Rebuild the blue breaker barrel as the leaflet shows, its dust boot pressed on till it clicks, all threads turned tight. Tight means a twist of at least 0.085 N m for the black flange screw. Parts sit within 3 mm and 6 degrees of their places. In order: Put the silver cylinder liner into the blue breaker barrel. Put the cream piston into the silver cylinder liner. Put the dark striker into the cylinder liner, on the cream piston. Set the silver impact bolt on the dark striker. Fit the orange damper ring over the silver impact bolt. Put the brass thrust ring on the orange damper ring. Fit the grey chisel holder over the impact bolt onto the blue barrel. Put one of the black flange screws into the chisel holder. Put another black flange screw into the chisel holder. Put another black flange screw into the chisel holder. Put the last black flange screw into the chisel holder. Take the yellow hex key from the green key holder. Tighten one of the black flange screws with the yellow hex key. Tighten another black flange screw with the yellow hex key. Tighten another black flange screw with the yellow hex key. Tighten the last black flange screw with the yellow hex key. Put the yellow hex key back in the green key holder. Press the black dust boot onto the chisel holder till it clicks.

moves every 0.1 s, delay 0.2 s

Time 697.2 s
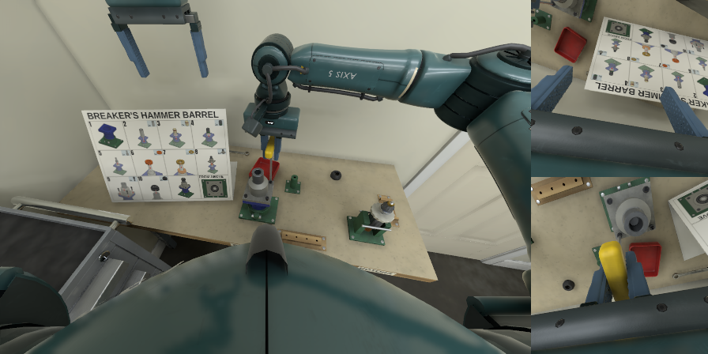C550 R504581335500600499400500492017e574529312 L454537349500600501400500500110e407495291 E500550

R501500500499447500500
R501500500500466500500
hold
R500499500500498500500
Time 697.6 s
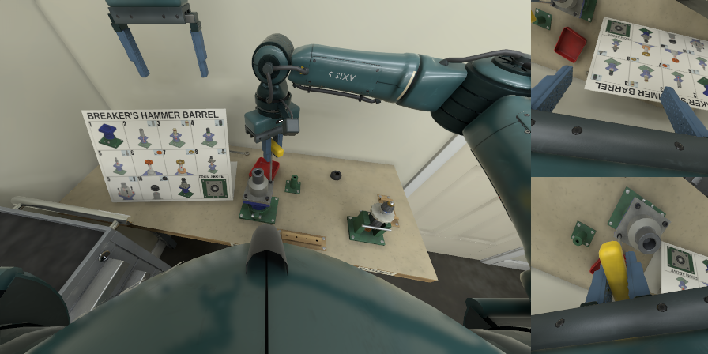C550 R504581335500600499422500438017e574531312 L454537349500600501400500500110e407495291 E500550

hold
hold
R500505500
R500508500501504500500
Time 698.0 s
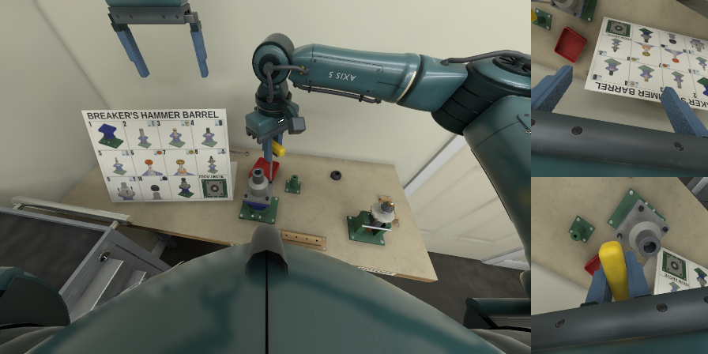C550 R504580335500600499423500436017e574531312 L454537349500600501400500500110e407495291 E500550

R500507500501523500500
R499503500500543501500
R499502500500554501500
R499502500500556501500e499496500
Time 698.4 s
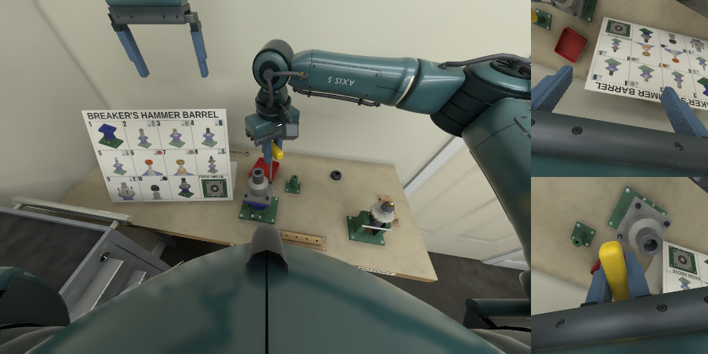C550 R504582336500600500404500473017e574532312 L454537349500600501400500500110e407495291 E500550

R499502500500557500500
R499502500500557500500
R499502501501557500500
R499502501501556500500
